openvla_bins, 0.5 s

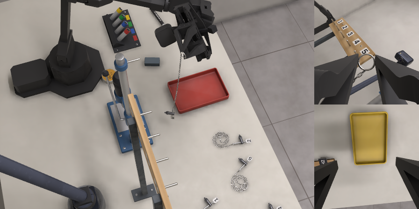R 316 511 1030, -2 45 89, -29 -86 43, 66. L 62 -119 1055, -29 62 -73, -44 -76 -48, 19. Camera 1280, -3 -48 -88

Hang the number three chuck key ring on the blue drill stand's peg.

128 128 128 128 128 128 255 97 102 144 127 126 152 66
